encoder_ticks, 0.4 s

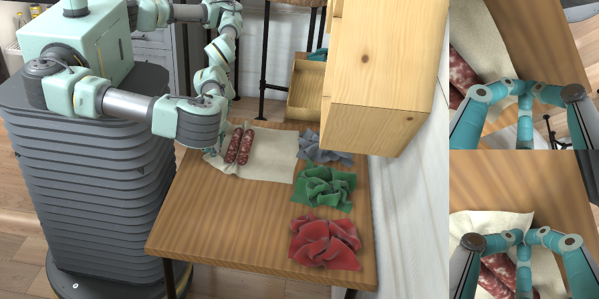R joints 87 12 -103 114 -127 95 135, 371 11 25, 0 0 -100, -51 86 0, 0, tips 0 -9 143, 7 4 143, -7 4 143. L joints 77 42 -90 131 -138 109 -126, 362 162 36, 0 0 -100, -100 0 0, 0, tips 0 7 143, 5 -2 143, -6 -2 143. Torso joints 261. Base. Camera 618 -999 846, -16 77 -62, 98 20 0
3037,2181,879,3348,603,3124,3583,0,0,-9,143,7,4,143,-7,4,143,2929,2527,1023,3539,481,3288,613,0,0,7,143,5,-2,143,-6,-2,143,261,0,0,2048

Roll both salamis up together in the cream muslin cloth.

3059,2187,895,3343,628,3135,3562,5,0,5,135,-12,-7,129,11,-6,129,2956,2526,1033,3516,509,3294,587,9,0,-5,136,-14,8,128,13,7,129,261,0,0,2048
